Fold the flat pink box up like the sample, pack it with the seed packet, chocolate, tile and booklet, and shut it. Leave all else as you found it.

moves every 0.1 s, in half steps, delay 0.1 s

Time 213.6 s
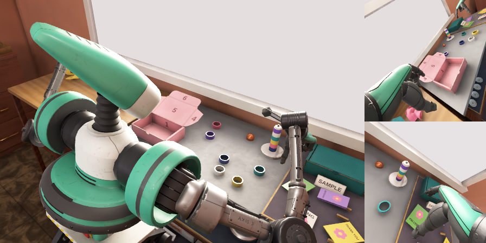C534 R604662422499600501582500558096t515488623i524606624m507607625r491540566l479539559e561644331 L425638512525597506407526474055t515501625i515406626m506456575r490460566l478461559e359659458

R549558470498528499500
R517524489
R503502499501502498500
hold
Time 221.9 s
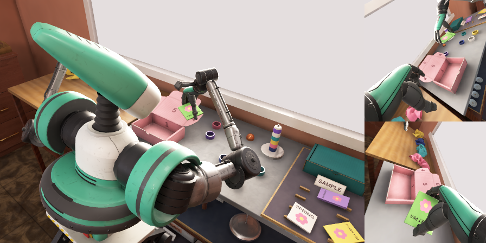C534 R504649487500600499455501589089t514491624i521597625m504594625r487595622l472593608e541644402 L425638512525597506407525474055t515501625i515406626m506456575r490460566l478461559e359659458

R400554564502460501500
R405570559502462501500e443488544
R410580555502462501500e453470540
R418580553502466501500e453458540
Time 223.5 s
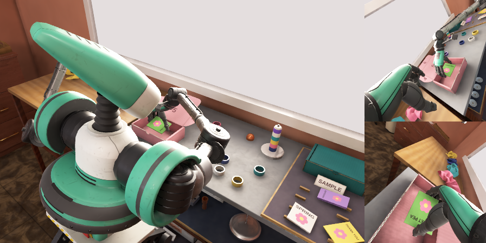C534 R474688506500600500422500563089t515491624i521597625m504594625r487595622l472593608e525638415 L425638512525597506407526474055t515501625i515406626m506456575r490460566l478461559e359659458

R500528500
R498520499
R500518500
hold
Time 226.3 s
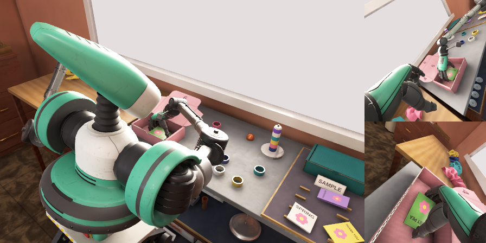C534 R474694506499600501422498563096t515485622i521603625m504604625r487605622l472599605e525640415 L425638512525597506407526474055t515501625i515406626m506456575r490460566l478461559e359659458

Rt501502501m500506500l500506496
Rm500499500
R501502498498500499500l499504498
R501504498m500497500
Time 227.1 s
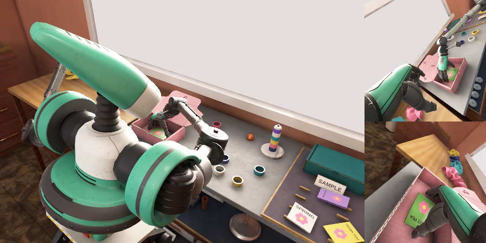C534 R474690506499600500422499563096t515487623i521607624m504607625r487607622l472605602e526637415 L425638512525597506407526474055t515501625i515406626m506456575r490460566l478461559e359659458

R522376485498512499500e545428489
R542382473498522499500e560436474
R563394462500532500500e574440457
R575406455500540500500
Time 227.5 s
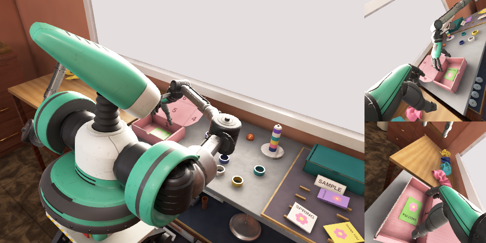C534 R482666501500600500432500573096t515487623i521607624m504607625r487607622l472605602e538623410 L425638512525597506407526474055t515501625i515406626m506456575r490460566l478461559e359659458

R583414450500544500500
R587426446497548501500t500496498i500504498m500504498r500504497l500504497
R597444442497554501500t500495497i500505497m500505497r500505497
R604464437498556499500
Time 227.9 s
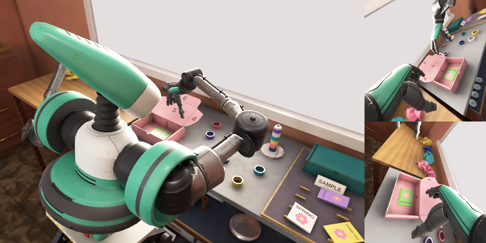C534 R500650490500600500461499592096t516485621i521609622m504610624r487610620l472607601e553613396 L425638512525597506407526474055t515501625i515406626m506456575r490460566l478461559e359659457

R610484433498558499500l500504497
R613494433500560500500
R613500433500562500500
R611502432498562499500l499503498
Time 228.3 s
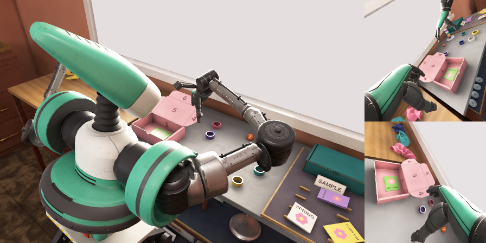C534 R523648476500600501502499600096t515482620i521612621m504612622r487612619l473608600e563611377 L425638512525597506407526474055t515501625i515406626m506456575r490460566l478461559e359659457

R610502433497560501500e523494421
R612502434497560501500e518494423
R613502433498560499500l499500500e512498429
R613500433497560498500l500499500e508500436
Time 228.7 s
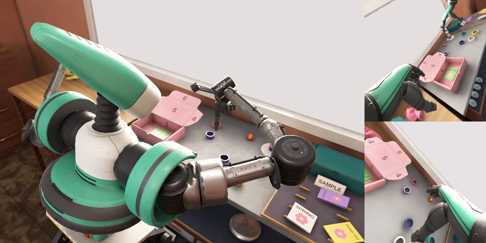C534 R546648463499600501544499590096t515482620i521612621m504612622r487612619l472610598e567610360 L425638512525597506407526474055t515501625i515406626m506456575r490460566l478461559e359659458

R613502433497560498500e505502441
R612500434498562499500e502500446
R613500433498562499500
R613502433497560501500
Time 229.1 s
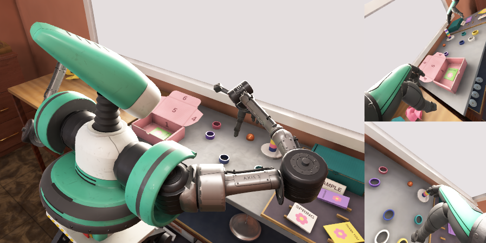C534 R568648448500600501578499563096t515482620i521612621m504612622r487612619l472609598e567611349 L425638512525597506407526474055t515501625i515406626m506456575r490460566l478461559e359659458

R613502433497560501500l500500501
R613502433498560499500
R613502433498562499500e498498483
R613502433498562499500
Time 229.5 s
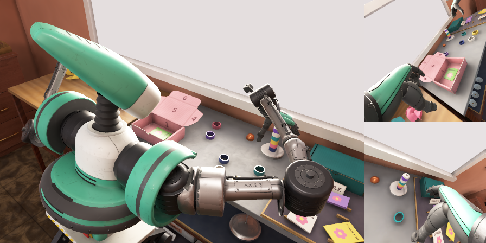C534 R592648434500600501597500524096t515482620i521612621m504612622r487612619l472610599e567612343 L425638512525597506407526474055t515501625i515406626m506456575r490460566l478461559e359659458

R612502434498560499500
R610512433498560499500
R608526434498558499500
R603544438498556499500e503510515
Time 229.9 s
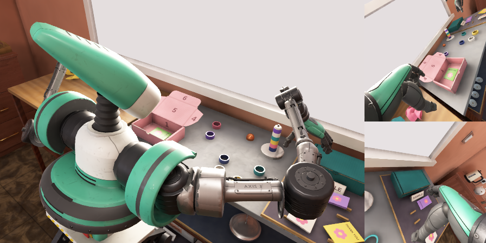C534 R614650421500600501598500482096t515482620i521612621m504612622r487612619l472609599e567613343 L425638512525597506407526474055t515501625i515406626m506456575r490460566l478461559e359659458

R597562442498552499500e503510523
R592574446498550499500
R589580447498548499500
R578574454498542499500
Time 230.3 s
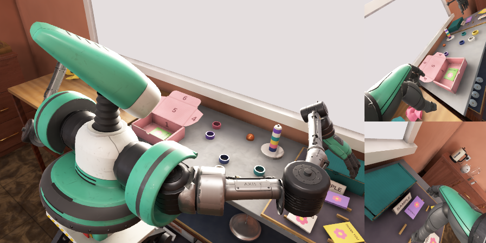C534 R633664409499600500585501448096t515482620i521612621m504612622r487612619l472609599e568616348 L425638512525597506407526474055t515501625i515406626m506456575r490460566l478461559e359659458

R545546472499524497500
hold
hold
R501522498497500496500
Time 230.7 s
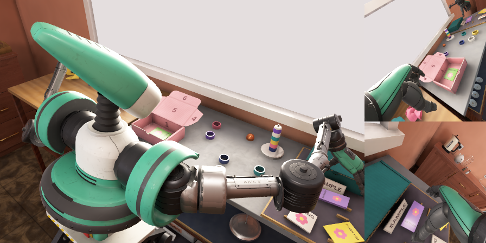C534 R639670405501600500579500439096t515482620i521612621m504612622r487612619l472609599e568619351 L425638512525597506407526474055t515501625i515406626m506456575r490460566l478461559e359659458

R505546496496502495500
R505560496494502494500
R505558496493502492500
R503556495493502492500e499514511
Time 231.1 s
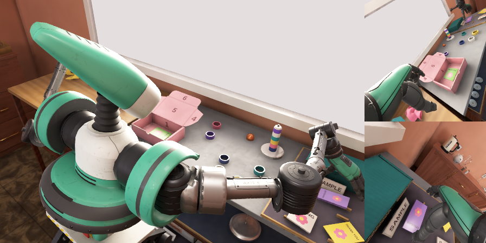C534 R640680404505600496578494438096t515482620i521612621m504612622r487612619l472609599e568623353 L425638512525597506407526474055t515501625i515406626m506456575r490460566l478461559e359659458

R503554495495502493500
R503548495
R501542498
R500528500
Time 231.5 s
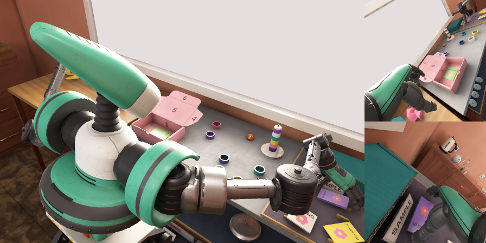C534 R641691403508599494577490437096t515482620i521612621m504612622r487612619l472609599e567626355 L425638512525597506407526474055t515501625i515406626m506456575r490460566l478461559e359659458

R500514500
R498512499
R500514500498500499500
hold
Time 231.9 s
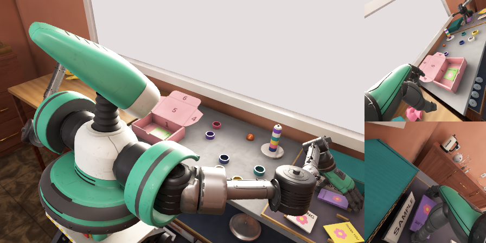C534 R641692403508600495577491437096t515481619i521612621m504612622r487612619l472609599e567626355 L425638511525597506407526474055t515501625i515406626m506456575r490460566l478461559e359659458

hold
R500508500t500501501
R500504500498500499500t500503502i500497502m500498502r500496502l500494504
R499502502t500508504i500492504m500492503r500491503l500490506
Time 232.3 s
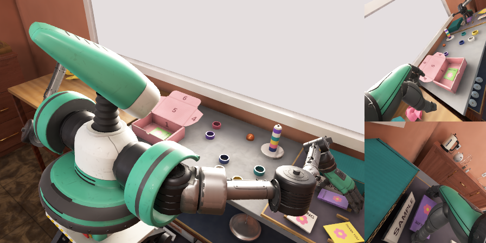C534 R641692403507600496577492437096t515482620i521611622m504611623r487610620l472606601e567626355 L425638512525597506407526474055t515501625i515406626m506456575r490460566l478461559e359659457

R497502501497500498500t500513504i500488504m500488502r500487502l501488507
R498502499t500513504i500487503m500488502r500489501
Rt500513503m500489501l500498501
Ri500494500m500494500r500503500l500497501
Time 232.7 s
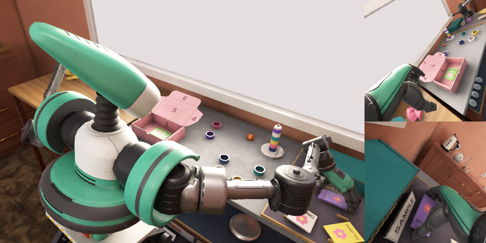C534 R641691404507600495577492437094t515487622i521597626m504596626r487599621l472597606e567626355 L424638512525597506407526474055t515501625i515406626m506456575r490460566l478461559e359659457

Ri500496500m500496500
Rt500502501i500499501m500501500r500499500l500498501
Rt501506502i500498501m500501500r500498500
Rt501512503i500495501m500499500
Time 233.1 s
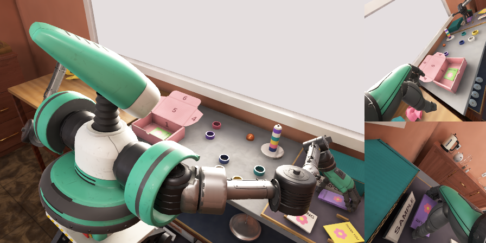C534 R641691403507600495577492437094t515486622i521596626m504596625r487600621l473593608e567626355 L425638512525597506407526474055t515501625i515406626m506456575r490460566l478461559e359659458

Rt500512503m500498500r500498501
Rt500513503m500497500l500499500
Rt500516504i499492500m500494500l500496501
hold
Ri500492500l500497501
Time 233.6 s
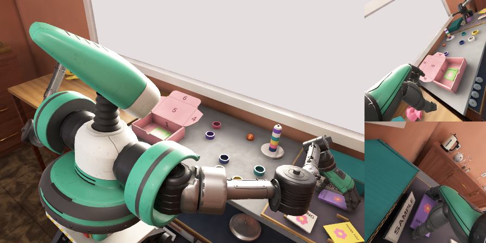C534 R641691403507600495577492437092t515487623i521594626m504594625r487599622l472591608e567626355 L425638512525597506407526474055t515501625i515406626m506456575r490460566l478461559e359659458

R501504498
R501486498
R501464498
R496426503498496499500
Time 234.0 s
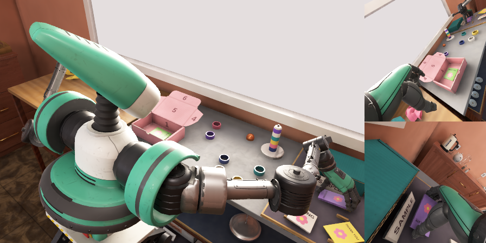C534 R641688403507600494577491437090t515488623i521594625m504593625r487598622l472589609e568625354 L425638512525597506407526474055t515501625i515406626m506456575r490460566l478461559e359659458

R483396509500492500500
R460384523500480500500i499491501e502456464
R438392537500466500500e498458455
R422402546499458502500e497468460
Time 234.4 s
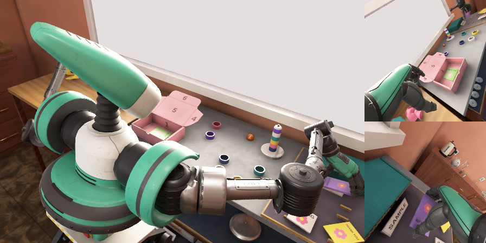C534 R636669407508600495583491445090t515489623i521594625m504594625r487598622l472589609e568617347 L425638512525597506407526474055t515501625i515406626m506456575r490460566l478461559e359659458

R415406549501454503500e496474466
R405424555500450504500e496478475
R400436561501444503500e496480479
R390462567499440502500e497486489
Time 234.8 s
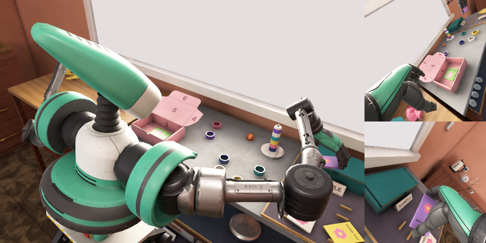C534 R618652418508600498597492476090t515489623i521594625m504594625r487598622l472589609e567612341 L425638512525597506407526474055t515501625i515406626m506456575r490460566l478461559e359659458

R387484567498438503500
R384494573500438504500
R383502570500436504500t499514503i500490501
R382502572500436504500
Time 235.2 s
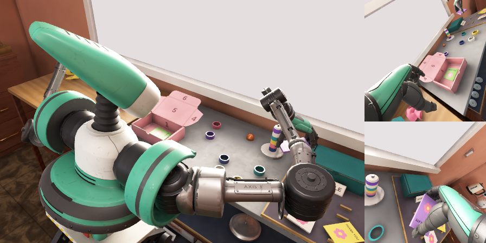C534 R594648432507600501598493519090t515489623i521594625m504594625r487598622l472589609e567612341 L425638512525597506407526474055t515501625i515406626m506456575r490460566l478461559e359659457

R383502570500436504500e502496524
R382500572501436503500e502490529
R384500573501436503500e502492538
R384498573501436503500e501494548
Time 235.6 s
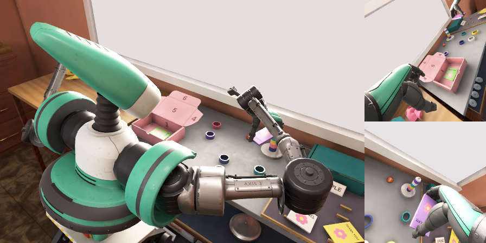C534 R570648446505600503579494560090t514488623i521594625m504594625r487598622l472589609e567611348 L425638512525597506407526474055t515501625i515406626m506456575r490460566l478461559e359659458

R383502570498436503500e500496553
R382500572498436503500e497496563
R384500573499438502500e493496570
R384500573499438502500e489500577
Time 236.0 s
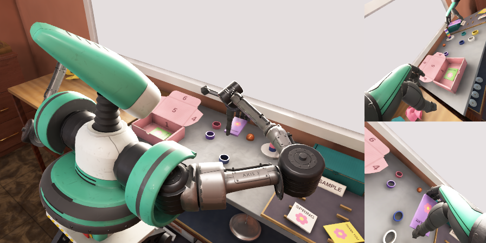C534 R546648461503600503545496589090t514488623i521594625m504594625r487598622l472589609e567610361 L425638512525597506407526474055t515501625i515406626m506456575r490460566l478461559e359659457

R382502572499436502500e484502583
R384500573499436502500t501513504e477502586
R383498574499436502500
R384500573499438502500
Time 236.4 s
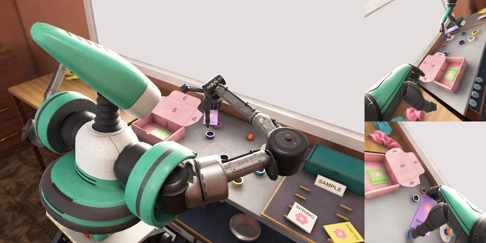C534 R523648476501600502502498600090t515488623i521594625m504594625r487598622l472589609e562610379 L425638512525597506407526474055t515501625i515406626m506456575r490460566l478461559e359659458

R382506572499438502500
R387518572501438503500e444524597
R388536570499440502500e434530594
R397556566499444502500e426540587
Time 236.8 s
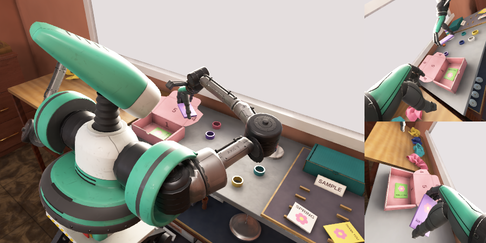C534 R499651490500600501458499591091t515488623i521594625m504593625r487598622l472589609e550614399 L425638512525597506407525474055t515501625i515406626m506456575r490460566l478461559e359659458

R401572562499448502500e418548580
R405582559502450501500e408552575
R411582553502454501500e403538567
R444550535502470501500e432516540
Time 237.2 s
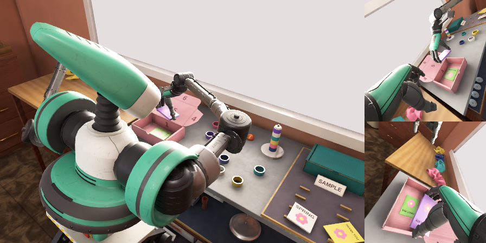C534 R479665502500600500428500569091t515488623i521594625m504593625r487598622l472589609e532623414 L425638512525597506407525474055t515501625i515406626m506456575r490460566l478461559e359659458

R479522513
hold
hold
hold
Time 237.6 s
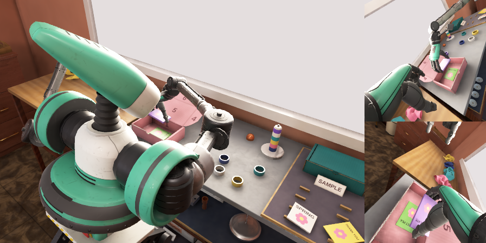C534 R474670505500600500422500562090t515488623i521594625m504593625r487598622l472589609e528623416 L425638512525597506407526474055t515501625i515406626m506456575r490460566l478461559e359659457

hold
R499538502t500512503
R500576500
R500598500
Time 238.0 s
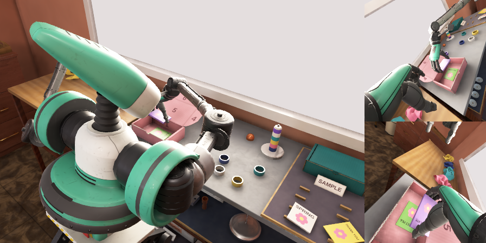C534 R474675506500600500422500563091t515488623i521594625m504593625r487598622l472589609e528628416 L425638512525597506407526474055t515501625i515406626m506456575r490460566l478461559e359659457

R502592501e489540499
R500566500
R500538500
R498522499
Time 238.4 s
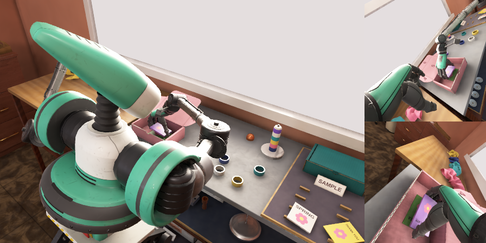C534 R474691506500600500422500563091t515488623i521594625m504593626r487598622l472589609e526634416 L425638512525597506407526474055t515501625i515406626m506456575r490460566l478461559e359659458

R499518497
R501510498
R501508498
hold
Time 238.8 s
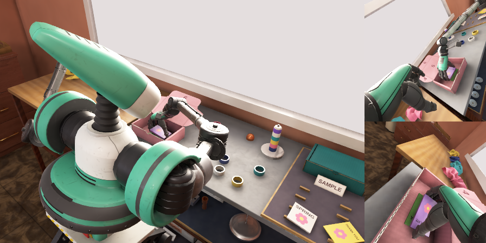C534 R474694506500600501422499563091t514487623i521594625m504593625r487598622l472589609e526635416 L425638512525597506407526474055t515501625i515406626m506456575r490460566l478461559e359659457

hold
R500500500500500500500
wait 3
R500500500
hold
hold
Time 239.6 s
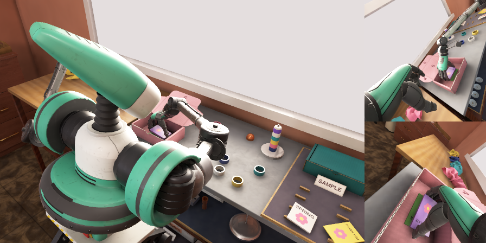C534 R474693506500600500422499563091t515487623i521593625m504593625r487598622l472589609e526635416 L425638512525597506407526474055t515501625i515406626m506456575r490460566l478461559e359659457

hold
R500500500
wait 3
Rt500510503i500493501m500497500
Rt500504501i500497500m500499500
Rt500499500i500501500m500501500
Rr500502500l500501500
Rt500498499i500502500m500502500r500503500
Rt500498498i500502500m500503500r500503500l500502499
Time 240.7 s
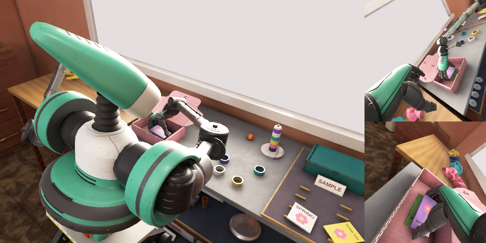C534 R474693506500600500422499563095t515485622i521595625m504594625r487600622l472590609e526635416 L425638512525597506407526474055t515501625i515406626m506456575r490460566l478461559e359659458

Rt500494497i500506500m500507500r500506500l500506498
Rt500496498i500508500m500511500r500506499l500510496
Rt500499499l500512495
Rt500503501i500505499l500509495
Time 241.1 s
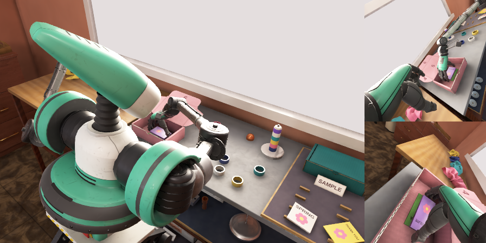C534 R474693506500600500422499563096t515481620i521603625m504605625r487606622l472599605e526635416 L425638512525597506407526474055t515501625i515406626m506456575r490460566l478461559e359659458

Rt500504502l500506497
R501502498t500504502
R501504498t501504503m500501500
R501504498498500499500
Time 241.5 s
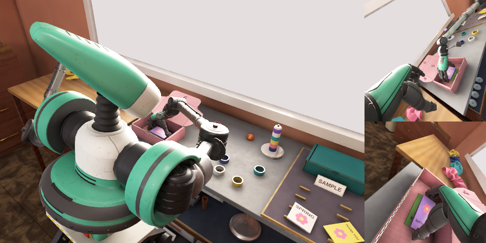C534 R474694506500600500422499563096t515486622i521606624m504606625r487607621l472605602e526635416 L425638512525597506407526474055t515501625i515406626m506456575r490460566l478461559e359659458

R501494498
R501450498r500501500
R504400497
R518374485500506500500e542434487
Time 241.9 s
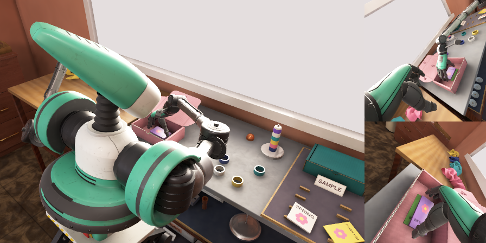C534 R474684505500600500422500563096t516488623i521606624m504607625r487608621l472605602e528631416 L425638512525597506407526474055t515501625i515406626m506456575r490460566l478461559e359659458

R537378466500514500500e564432472
R554388448500520500500e579438453
R566402439499522502500e582446438
R576412430499526502500
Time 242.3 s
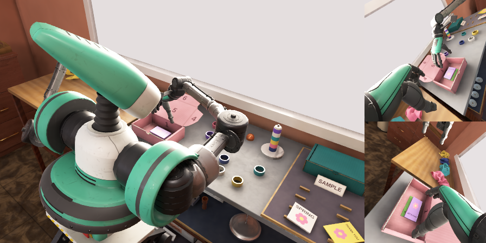C534 R484661496500600501430499572096t516488623i521606624m504607625r487608621l472605602e542618407 L425638512525597506407526474055t515501625i515406626m506456575r490460566l478461559e359659458

R581424424497528501500t499501501i500498501m500497500r500497500l500499501
R587444418498532499500t499504501i500495501m500494500r500494500l500497502
R593466412498534499500e566472395
R597486408498536499500t500504501l500497502e561480383
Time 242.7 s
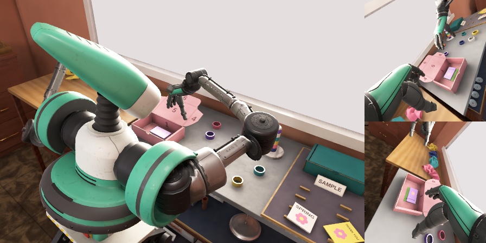C534 R501649480500600501448499585096t515490624i521601625m504602625r487602621l472603603e558611388 L425638512525597506407526474055t515501625i515406626m506456575r490460566l478461559e359659458

R600494407497536501500t500506502i500497501m501500500
R600502407497536501500t500501500i499500500m500499500
R601502410497536501500
R599502409497536501500i500501500e518504373
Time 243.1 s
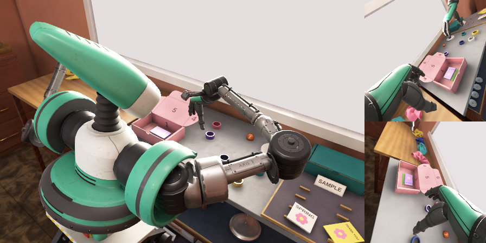C534 R522648461500600501472499596093t515493624i521600625m504601625r487602621l472601604e567611362 L425638512525597506407526474055t515501625i515406626m506456575r490460566l478461559e359659457

R600502407498534499500t500499500
R600500407498534499500t500500501
R600502407497536501500
R600502407497536501500
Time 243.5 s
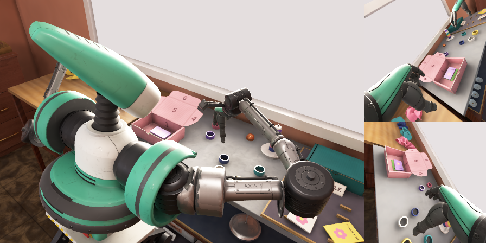C534 R542648442500600501496499600093t515493624i521601626m504601625r487602621l472601604e566613337 L425638512525597506407526474055t515501625i515406626m506456575r490460566l478461559e359659457

R600502407498536499500
R600502407498536499500
R600500407498536499500
R599502409498536499500
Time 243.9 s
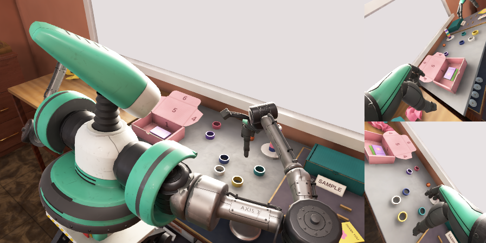C534 R562648423500600501522499598093t515493624i521601626m504601625r487602621l472601604e559616316 L425638512525597506407526474055t515501625i515406626m506456575r490460566l478461559e359659457

R598504410500536500500
R595516411500534500500e457514437
R594532413498534499500e459516447
R589552419498532499500e461516455
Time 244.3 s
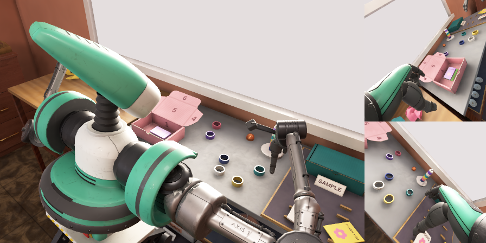C534 R582652404500600501545500589093t515493624i521601626m504601625r487602621l472601604e549619302 L425638512525597506407526474055t515501625i515406626m506456575r490460566l478461559e359659458

R584568423500530500500e465512464
R579578425500528500500
R574576429498526499500
R549552454498518499500
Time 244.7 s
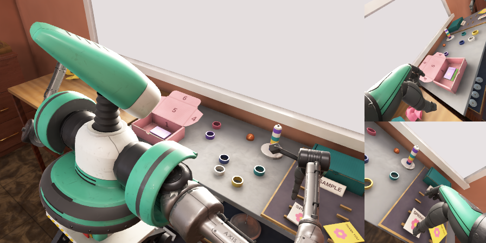C534 R599667388499600500563500578093t515493624i521601626m504601625r487602621l472601604e542621296 L425638512525597506407526474055t515501625i515406626m506456575r490460566l478461559e359659458

R520522481
hold
hold
hold
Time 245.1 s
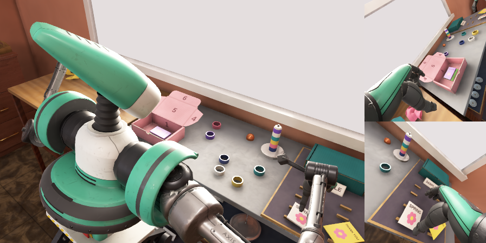C534 R601670386500600500565500576093t515493624i521601626m504601625r487602621l472601604e542621295 L425638512525597506407526474055t515501625i515406626m506456575r490460566l478461559e359659458

hold
R502498501
hold
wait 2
R503530499504500505500t500499500i500501500m500501500
